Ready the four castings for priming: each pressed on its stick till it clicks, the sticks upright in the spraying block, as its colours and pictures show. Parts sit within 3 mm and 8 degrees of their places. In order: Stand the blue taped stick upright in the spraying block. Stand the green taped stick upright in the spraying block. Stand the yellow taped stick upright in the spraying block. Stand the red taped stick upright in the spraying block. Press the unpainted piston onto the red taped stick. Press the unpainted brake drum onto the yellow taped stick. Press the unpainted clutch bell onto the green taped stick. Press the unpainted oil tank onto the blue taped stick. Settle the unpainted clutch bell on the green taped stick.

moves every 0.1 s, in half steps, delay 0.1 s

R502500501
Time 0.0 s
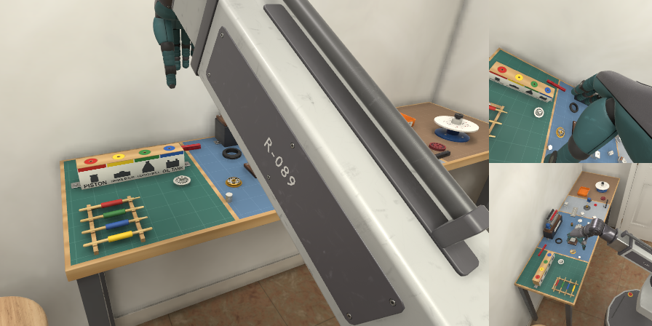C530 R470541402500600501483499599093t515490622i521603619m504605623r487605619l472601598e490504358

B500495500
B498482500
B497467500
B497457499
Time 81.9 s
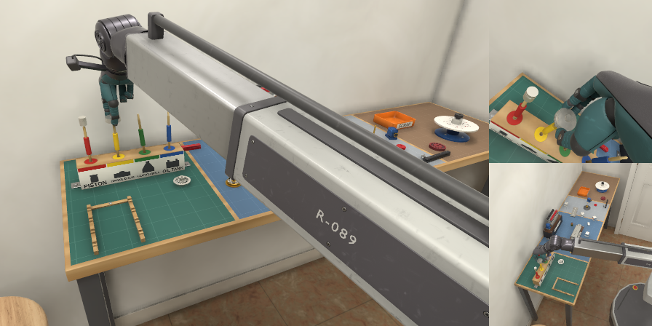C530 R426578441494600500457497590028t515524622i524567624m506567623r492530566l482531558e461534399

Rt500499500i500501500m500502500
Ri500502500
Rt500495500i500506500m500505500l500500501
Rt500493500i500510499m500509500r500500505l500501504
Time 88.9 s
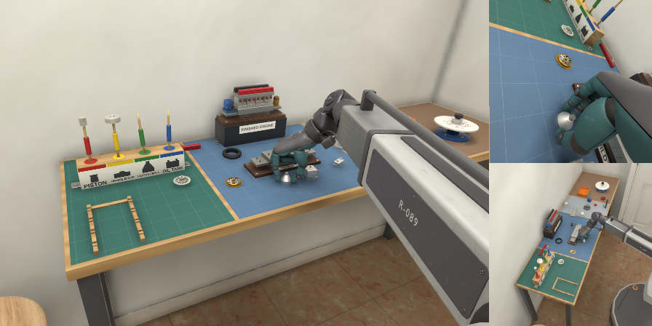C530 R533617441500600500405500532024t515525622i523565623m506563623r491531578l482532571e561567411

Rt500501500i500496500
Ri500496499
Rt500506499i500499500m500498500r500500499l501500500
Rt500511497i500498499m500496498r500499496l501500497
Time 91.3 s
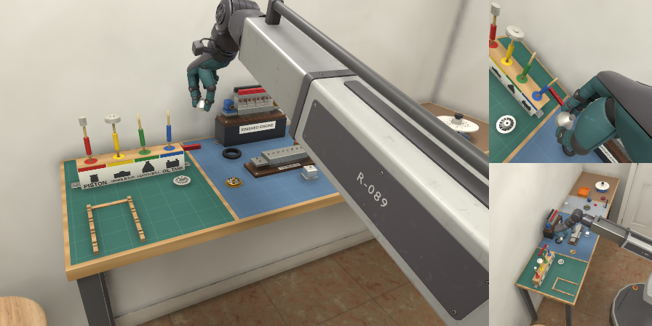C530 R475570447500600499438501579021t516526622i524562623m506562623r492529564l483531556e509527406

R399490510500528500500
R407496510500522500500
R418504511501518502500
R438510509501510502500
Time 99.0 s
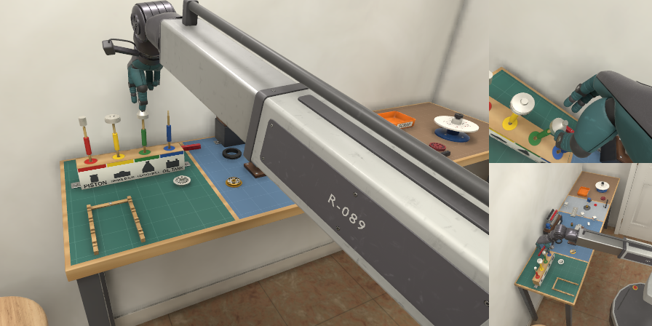C530 R441570448493600502457496590038t515521622i524574623m506575623r491532577l482531569e474527405

R599498513500490500500l500501502
R606508514500490500500
R606510514499490498500
R606508514499490498500
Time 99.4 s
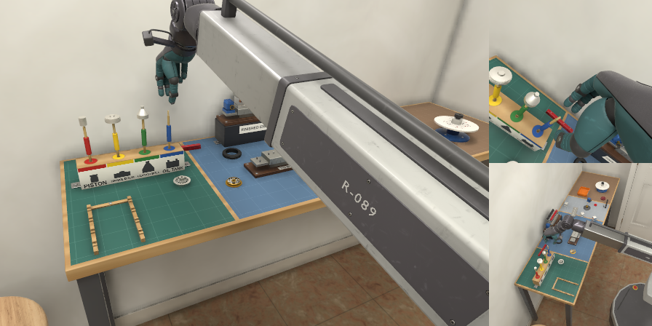C530 R461567451494600502451496587038t515521622i524574623m506574623r491531578l482532570e493525407

R606508516499490498500
R604510514499492498500
R604510514499492498500
R606508514499490498500
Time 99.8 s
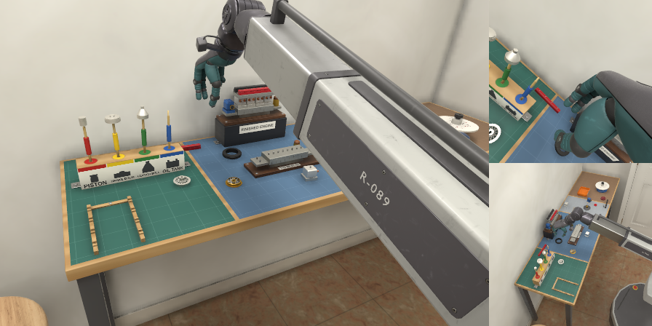C530 R484569453495600501445496583038t515521622i524574623m506574623r491531578l482532570e514527410

R604508514499490498500
R604508514499490498500
R604510514499490498500
R604510514499492498500
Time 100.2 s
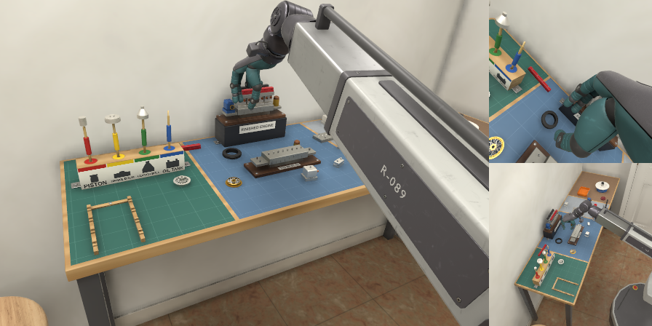C530 R507571456496600501438497579038t515521622i524574623m506574623r491531578l482532570e535529413

R601508513499492498500
R604508514499490498500
R604510514499490496500
R604510514499492496500
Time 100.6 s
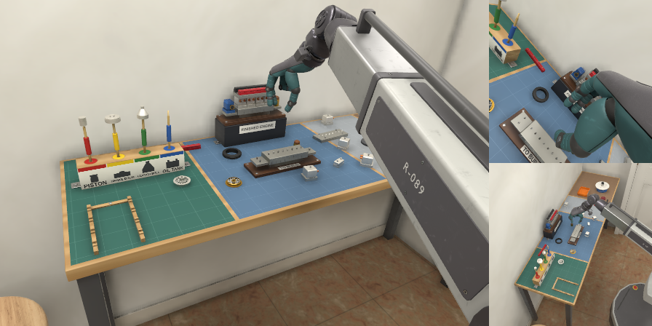C530 R533574459497600501432498573038t515521622i524574623m506574623r491531578l482532570e560530418

R604510514499492498500
R604510514499490498500
R599518513499490498500
R595530513499492498500
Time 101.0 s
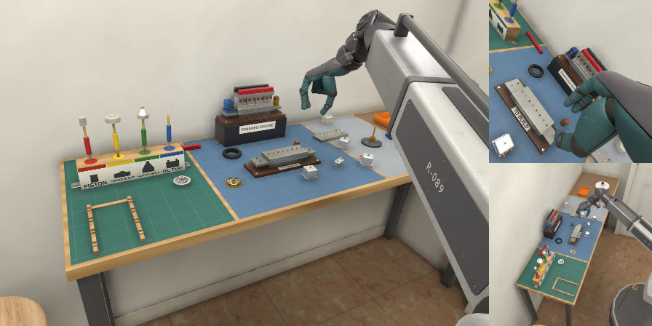C530 R553576462499600500428499569038t515521622i524574623m506574623r491531578l482532570e575532421

R582550510499492498500
R563570509499494498500
R543580506
R521582502500498500500
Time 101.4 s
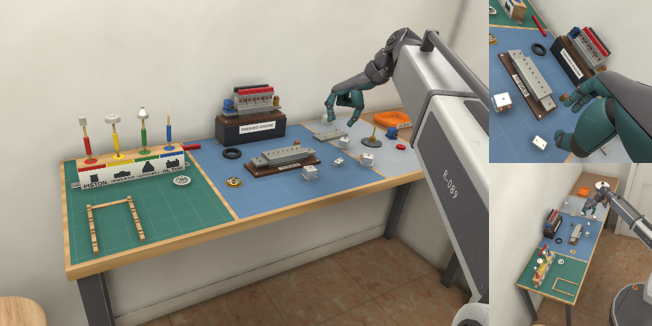C530 R572587464500600500423500564038t515521622i524574623m506574623r491531578l482532570e591541425

R508570500
R502550501
R498528501
R498510501
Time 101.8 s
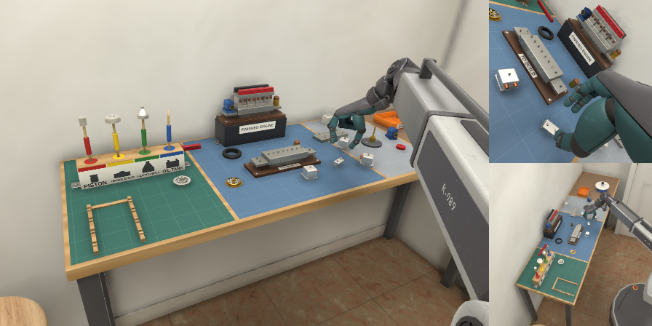C530 R575602464499600500423499564038t515521622i524574623m506574623r491531578l482532570e594554425

hold
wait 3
R498500501
hold
hold
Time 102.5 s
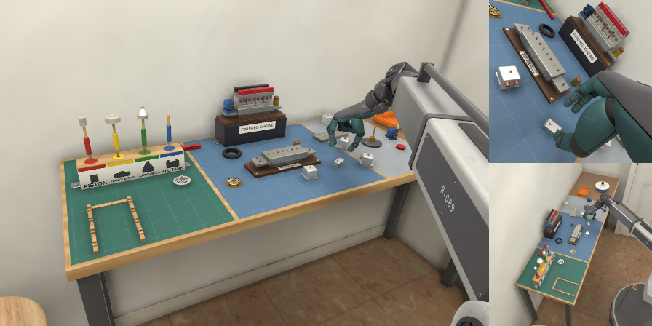C530 R574603464500600500423500564038t515521622i524574623m506574623r491531578l482532570e593555425

hold
R503516503499506498500t500503500i500496500m500497500
R505534505499510498500t500506499i500497500m500498500
R504546505500508500500t501520494i499490498m500491497r500499496l501500498
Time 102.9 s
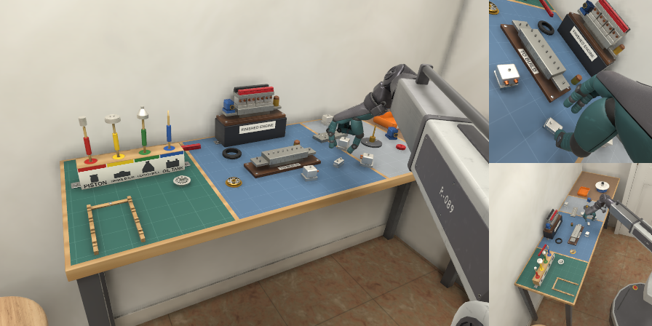C530 R575605465500600500425500566035t515523622i524572623m506572623r491531578l482532570e593556425

R503548503500506500500t500501500i500498500m500498500r500500499l501501500
R501540502t501507498i500494499m500495499r500500499l501500499
R500530500t499491503i501503501m500503502r500500501l500501502
R500518500
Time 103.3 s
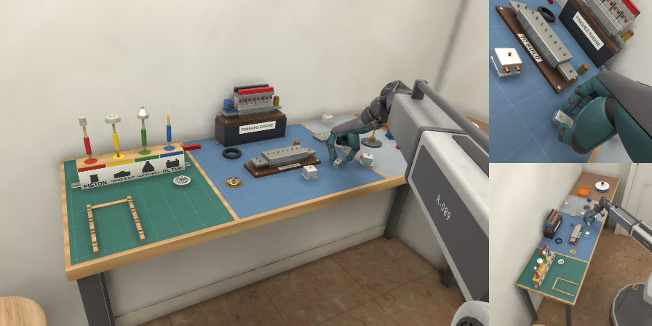C530 R575615465500600500427500569020t516532620i524566622m506567622r491531577l482532569e593564425

hold
Rm500501500
hold
Rt500503500i500497500m500498500
Rt500506500i500494500m500495500
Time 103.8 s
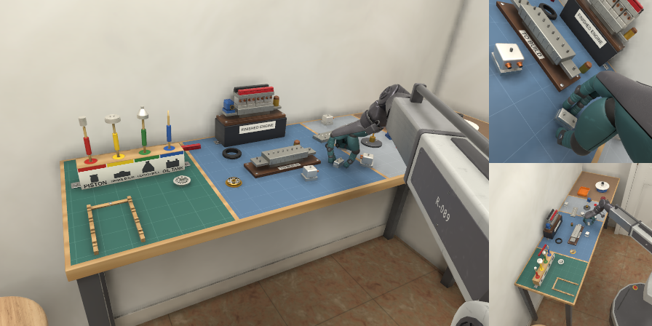C530 R575616465500600500427500569029t515525622i524569623m506570623r491531578l481533570e593566425

Ri500494500
R501500502t500505500i500493499m500495500
Rt500505500i500494499m500495500
Rt500505500m500495500
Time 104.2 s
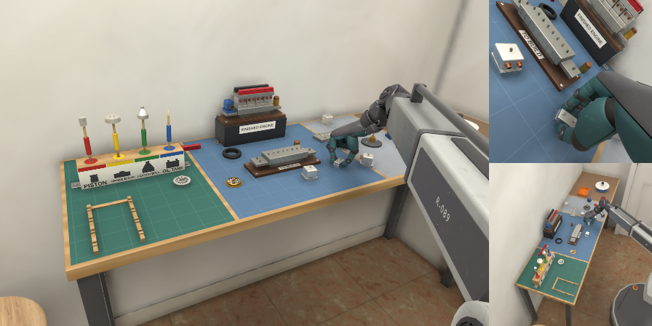C530 R575616465500600500427500569017t515531622i524562623m506564623r491531578l481533570e593566425

Rt500499500i499501500m500495500
Rt501508497i499498499m500497498r500500499l501500499
Rt502516494i498494499m500494497r500499496l501499497
Rt503523490i498490497m499491495l502499496
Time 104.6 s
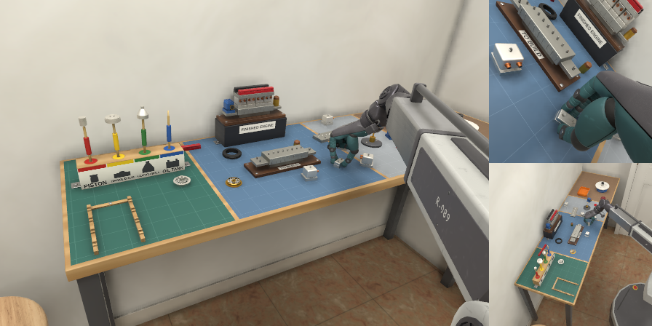C530 R575616465500600500427500569015t515532622i524562623m506562623r491531578l482532570e593566425

R500496500t502521491r500499496l502499496
R500482500t502520492i499489497m499489495r500499496l502500496
R500464500r500499496l501500496
R501438502r500499496l501499496
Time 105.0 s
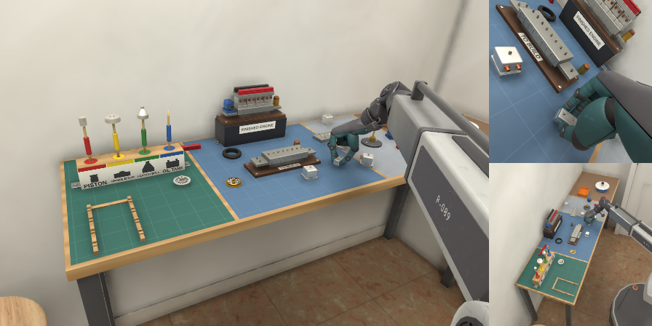C530 R575612465500600500427500569013t515534622i524562623m506562623r492530573l483531563e593563425

R499416502i498489497r500499496l501499496
R498402501r500499496l501500496
R492396500500502500500r500499496
R473402499500504500500t501519492r500499496l500500498
